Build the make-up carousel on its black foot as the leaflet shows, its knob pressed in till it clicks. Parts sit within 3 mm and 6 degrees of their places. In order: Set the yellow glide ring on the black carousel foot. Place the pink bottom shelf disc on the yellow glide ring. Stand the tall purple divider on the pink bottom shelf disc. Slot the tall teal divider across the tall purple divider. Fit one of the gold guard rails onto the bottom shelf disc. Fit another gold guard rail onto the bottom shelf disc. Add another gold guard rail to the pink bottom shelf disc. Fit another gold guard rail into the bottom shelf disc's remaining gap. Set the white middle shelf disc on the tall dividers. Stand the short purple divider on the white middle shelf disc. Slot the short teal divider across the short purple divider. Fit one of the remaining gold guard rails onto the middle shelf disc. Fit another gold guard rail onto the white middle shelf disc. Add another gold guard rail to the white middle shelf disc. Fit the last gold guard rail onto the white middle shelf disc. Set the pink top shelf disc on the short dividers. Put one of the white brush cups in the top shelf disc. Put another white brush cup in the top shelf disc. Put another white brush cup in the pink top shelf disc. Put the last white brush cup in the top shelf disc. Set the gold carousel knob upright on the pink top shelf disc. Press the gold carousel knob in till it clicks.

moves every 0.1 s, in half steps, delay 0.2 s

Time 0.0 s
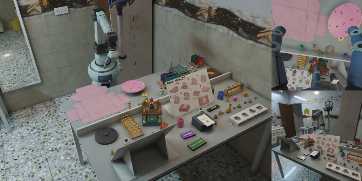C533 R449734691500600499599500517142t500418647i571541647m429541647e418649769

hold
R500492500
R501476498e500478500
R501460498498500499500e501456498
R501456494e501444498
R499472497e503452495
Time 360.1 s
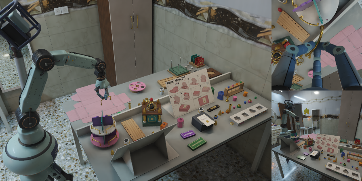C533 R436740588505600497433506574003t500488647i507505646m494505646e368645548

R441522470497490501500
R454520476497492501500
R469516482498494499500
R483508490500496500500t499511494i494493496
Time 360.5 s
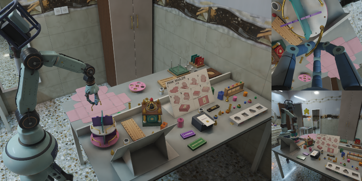C533 R421745580506600495426508566003t500488647i507505646m494505646e356639541

hold
R500500500499500502500
hold
R500504500
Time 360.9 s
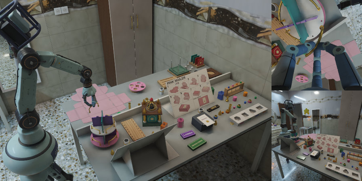C533 R417746578507600495424509564003t500488647i507505646m494505646e353637539

R502526501496498500500
R503552499494498499500
R503568499
R500572500498500499500
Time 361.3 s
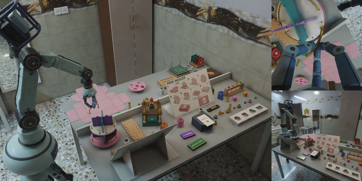C533 R418750578507599492423510564003t500488647i507505646m494505646e355638541

R500566500
R498556499
R498544499
R500530500
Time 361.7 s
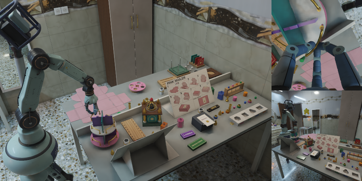C533 R418765578507599491424511564003t500488647i507505646m494505646e363642546

R500516500
hold
R498500499
hold
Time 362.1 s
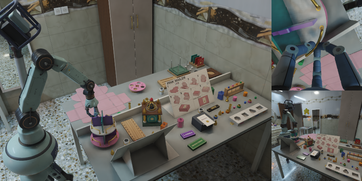C533 R418771578507599491424511564003t500488647i507505646m494505646e367644549

hold
R500502500503498504500
R500502500504498505500
R500502500t499511494i495493496m506492495
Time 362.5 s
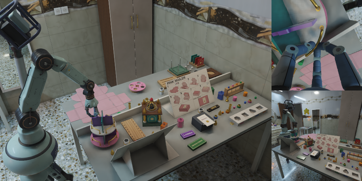C533 R418771578507599492423511563003t500488647i507505646m494505646e367644549

hold
hold
hold
R500502500
R500504500
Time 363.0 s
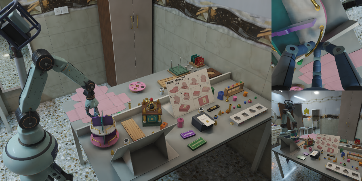C533 R418771578505600493423508563003t500488647i507505646m494505646e367644549

R500506500
R500508500
R500508500
R500506500
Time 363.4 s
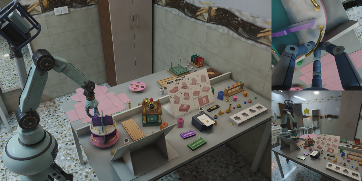C533 R418773578505600493423508563003t500488647i507505646m494505646e368645549

R500506500
R500506500
R500506500
hold
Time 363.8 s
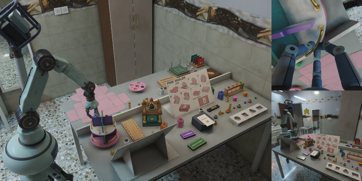C533 R418774578505600493423508563003t500488647i507505646m494505646e369645550

R500500500t500510496i491494495m509493494
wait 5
Rt500508496i493495496m507495496
Rt500503499i498498499m502498499
Rt500499500i501500500m499500500
Rt500497500i503501500m497501500
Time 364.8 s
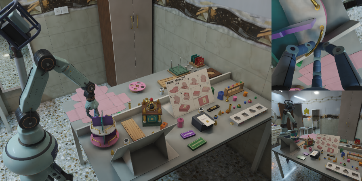C533 R418774578505600493423508563004t500487647i507505646m494505646e369646550

Rt500495500i504502500m496502500
R501500498t500495499i507503500m493503500
Rt500498499
hold
Rt500501500
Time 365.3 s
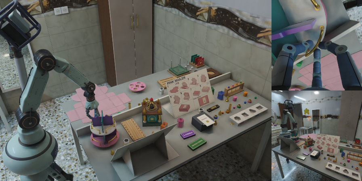C533 R418774578505600493423508563015t500482647i512508646m489507646e369646550

R497500501t500501500
R496500503
hold
hold
hold
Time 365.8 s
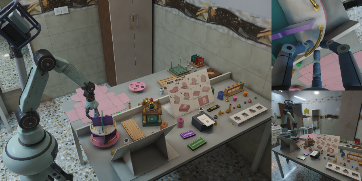C533 R417774578505600493423508563018t500483647i514509646m486509646e369645550

R500474500
R500446500
R502418497502502501500
R510406487502506501500t500494500i506503500m494503500
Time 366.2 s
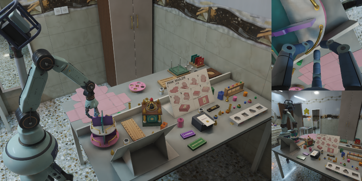C533 R417770578505600493423508563018t500483647i514509646m486509646e367645549

R534414459502518501500t500482500i516509500m484509500
R557438431503530502500t500471500i525514501m474514500
R573464415504538500500t500465500i531518501m469518500
R577482408504542500500t500464500i534519500m466519500
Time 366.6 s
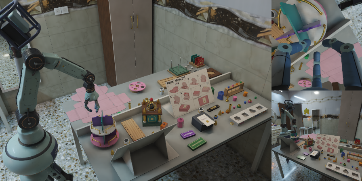C533 R422752572504600495429507570040t500471647i524514646m477514647e358639541

R574492408503542502500t500467500i533519499m467519499
R576496409503542502500m477513499
R569496417502538501500t500488499
R559496427502532501500t500494499
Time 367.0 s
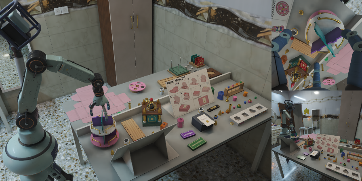C533 R439748552502600498455502589132t500426648i564537648m436537648e364641536

R551496437502528501500
R543498448500522500500t500499500
R534500459500518500500t500501500
R526500469500514500500
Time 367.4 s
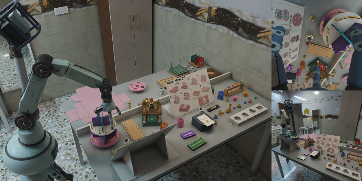C533 R452747537500600500477500597142t500417646i571541647m429541647e374645532

R514498483500508500500
hold
R500500500
hold
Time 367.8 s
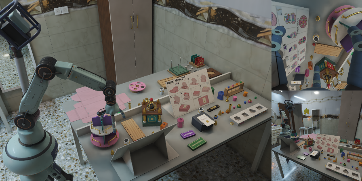C533 R457746531499600501486499599142t500418647i571541646m429541647e378648530

hold
B500501501
B499503504
B498506507
B498509510
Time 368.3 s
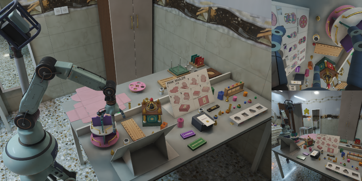C533 R457747532500600500485500599142t500418647i571541646m429541647e378648530

B497511512
B496513514
B496516517
B495518520
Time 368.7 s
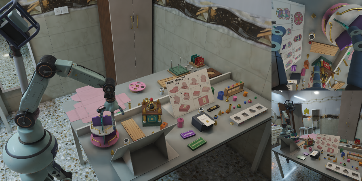C533 R455747540499600500482500598142t500418647i571541646m429541647e377648535

R499500502 B494520523
B494522525
B493525528
B493527529
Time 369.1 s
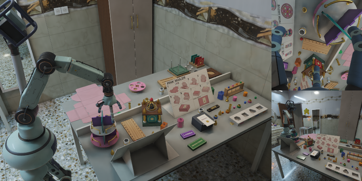C533 R451747556499600500476500597142t500418647i571541646m429541647e373648545

B492528531
B491529533
B491531535
B491533537
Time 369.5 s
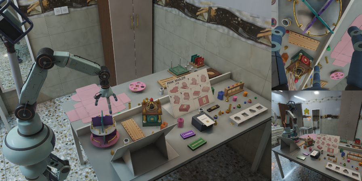C533 R443747578499600500467500594142t500418647i571541646m429541647e367648560

B490533538
B489535540
B489536541
B489537540
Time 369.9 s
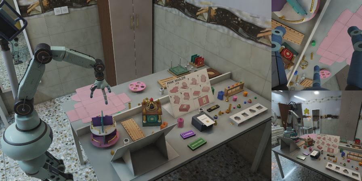C533 R431747605499600500456500590142t500418647i571541646m429541647e358648577

B489537541
B489538543
B489539544
B488539543
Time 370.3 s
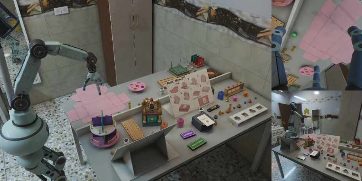C533 R413747632499600500445500583142t500418647i571541646m429541647e344648595

B488539544
B488539544
B488539544
B488539544
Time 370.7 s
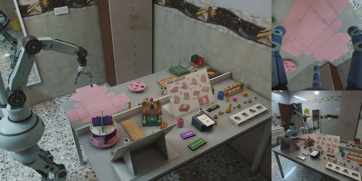C533 R391747659500600500434500575142t500418647i571541646m429541647e328648613

B489538543
B489537542
B490535540
B490535540
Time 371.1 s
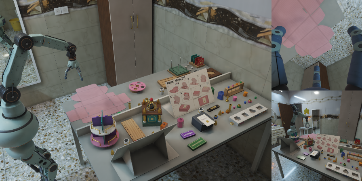C533 R365746682500600500425500566142t500418647i571541646m429541647e309648628

B490535539
B490533537
B490532535
B491531534
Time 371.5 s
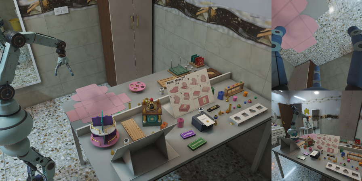C533 R340747700500600500417500556142t500418647i571541646m429541647e291648640

B492529532
B492526530
B493525528
B494523526
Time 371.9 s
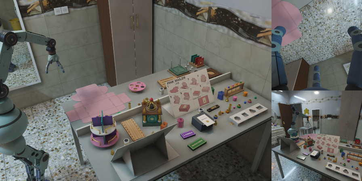C533 R317747713500600500412500547142t500418647i571541646m429541647e274648648

B494521524
B495519521
B495517519
B496515517
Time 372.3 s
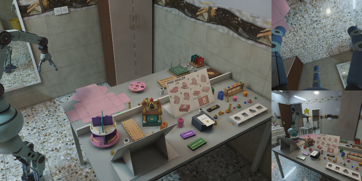C533 R299747721500600500408500540142t500418647i571541646m429541647e260648653

B497512514
B497510511
B498508508
B499505505
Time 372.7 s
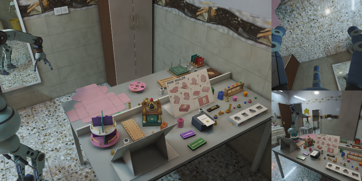C533 R287746725500600500407500536142t500418647i571541646m429541647e251648655

hold
hold
hold
hold
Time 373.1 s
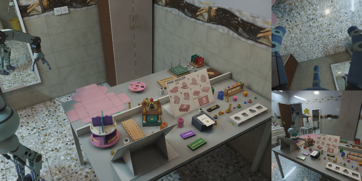C533 R284746726500600500406500535142t500418647i571541646m429541647e248648656

hold
hold
B503501498
B507503495
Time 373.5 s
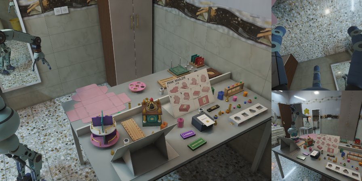C533 R284746726500600500406500535142t500418647i571541646m429541647e248648656

B511505492
B516506489
B521508486
B525510483
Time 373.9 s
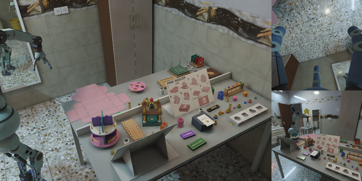C533 R286746728500600500407500536142t500418647i571541646m429541647e249648659

B528512480
B533513476
B537515474
B540516472
